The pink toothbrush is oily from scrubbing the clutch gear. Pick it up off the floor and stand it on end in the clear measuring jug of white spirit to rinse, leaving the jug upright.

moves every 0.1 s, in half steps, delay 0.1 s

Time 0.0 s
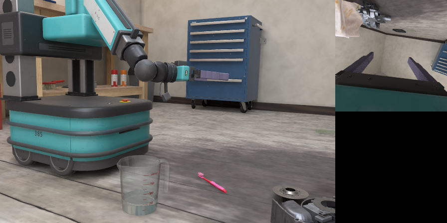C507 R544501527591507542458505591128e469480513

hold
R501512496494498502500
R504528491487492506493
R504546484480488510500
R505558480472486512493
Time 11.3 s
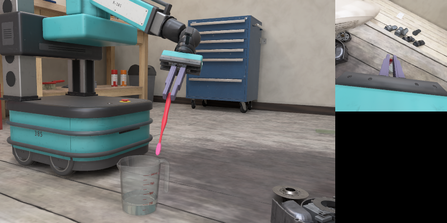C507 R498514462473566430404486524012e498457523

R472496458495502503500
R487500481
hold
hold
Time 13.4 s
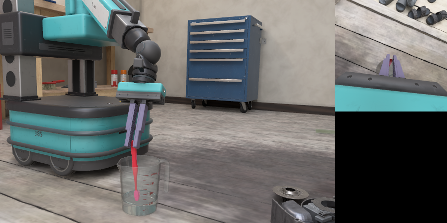C507 R476548442488590459404500528012e473472489

R500530500
R500516500
hold
hold
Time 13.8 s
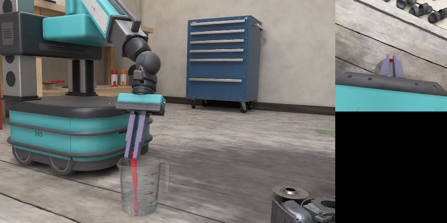C507 R476554442488590459404500528012e473478489

R501500502502500499518
hold
R500500500500500500500
hold
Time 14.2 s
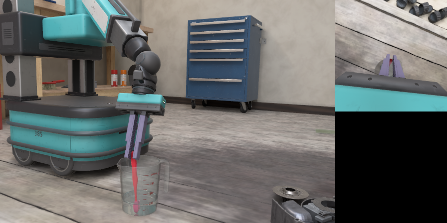C507 R476554442488591460404500528012e473478488

hold
hold
R501488502500500500506
R502466506
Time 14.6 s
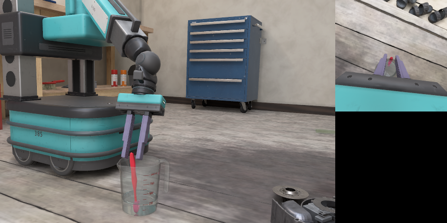C507 R476554442488591459404500528030e473478489

R504442514500500500535
R507424517
R506418521500500500540
R506416521500500500535
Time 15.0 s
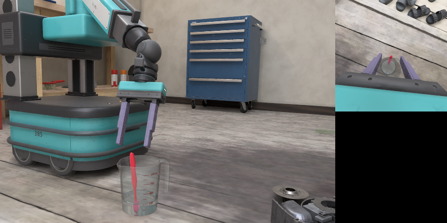C507 R477544445488591460404500529071e473468491

R508424521500500500537
R507436519
R503458512
R501480504
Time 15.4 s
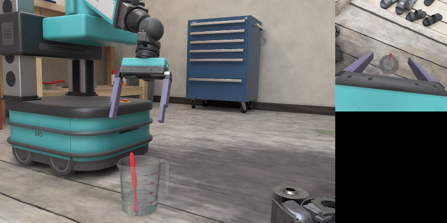C507 R478528449488591460404500528128e473454496

R500496500
hold
hold
R500500500
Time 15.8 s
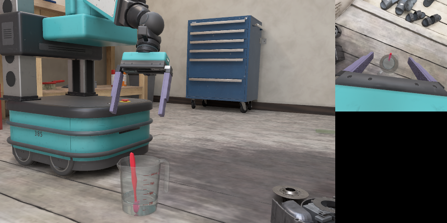C507 R478526450488591460404500529128e473452497

hold
hold
hold
hold
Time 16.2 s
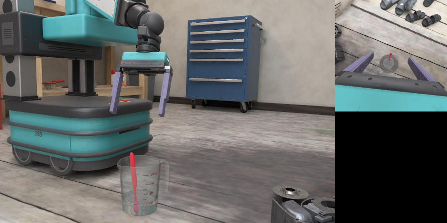C507 R478526450488591460404500529128e473452497

hold
hold
hold
hold
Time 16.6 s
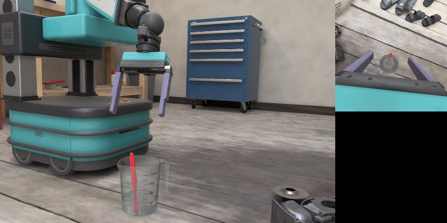C507 R478526450488591460404500529128e473452497

done
